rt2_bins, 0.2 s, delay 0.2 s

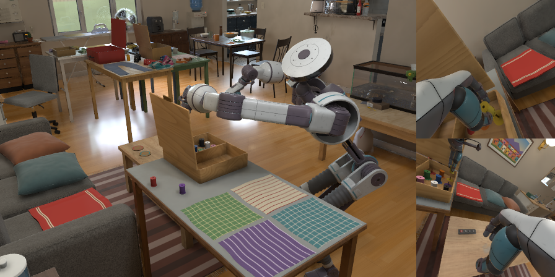R 453 -526 139, 0 0 -100, 100 0 0, 59, tips 21 18 153, 30 97 155, 6 97 155. L 822 -146 118, 0 1 -100, -77 -64 -1, 21, tips 21 -36 153, 30 -78 155, 6 -77 154. Base. Camera 804 1726 915, -8 -91 -40, -100 10 -3

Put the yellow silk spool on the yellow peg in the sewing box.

0 128 128 128 128 128 128 129 128 128 128 128 128 128 128 128 128 128 128 126 128 128 128 216 128 128 128 128 128 128 128 128 128 128 128 128
